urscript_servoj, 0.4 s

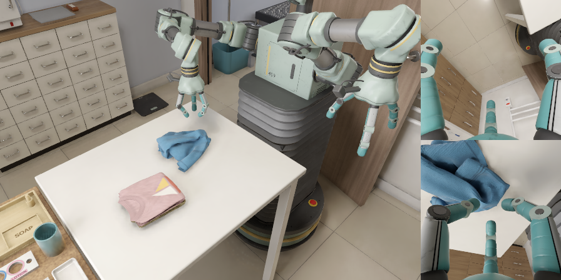R joints 107 31 -94 105 -107 105 53, 469 -103 958, 1 7 -100, -98 22 0, 38, tips 0 -27 147, 23 13 146, -23 13 146. L joints 126 -8 81 82 -74 -136 59, 398 450 1164, 0 0 -100, 0 -100 0, 142, tips 0 82 147, 71 -41 147, -71 -41 147. Torso joints 260. Base. Camera 1070 662 1642, -51 -57 -65, -74 67 0
servoj([1.8751, 0.5369, -1.6372, 1.8270, -1.8706, 1.8383, 0.9229]) # right
rq_move(188) # right
set_thumb([0.000, -0.027, 0.147]) # right
set_index([0.023, 0.013, 0.146]) # right
set_middle([-0.023, 0.013, 0.146]) # right
servoj([2.2012, -0.1406, 1.4091, 1.4280, -1.2834, -2.3796, 1.0312]) # left
rq_move(0) # left
set_thumb([0.000, 0.082, 0.147]) # left
set_index([0.071, -0.041, 0.147]) # left
set_middle([-0.071, -0.041, 0.147]) # left
set_torso([0.260])
set_base([0.000, 0.000, 0.0000])

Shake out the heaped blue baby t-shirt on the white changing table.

servoj([1.8489, 0.5734, -1.6624, 1.8419, -1.8715, 1.7952, 0.7436]) # right
rq_move(187) # right
set_base([0.000, 0.000, 0.0002])
